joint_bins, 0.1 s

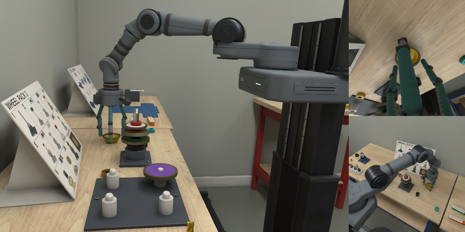R joints 28 -2 76 66 -11 44 -37, 611 -272 28, 0 0 -100, 0 -100 0, 94. Torso joints 935. Base. Camera 535 909 403, -15 -96 -23, -99 15 4

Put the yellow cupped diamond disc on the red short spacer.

128 128 128 128 128 128 128 127 128 128 128 128
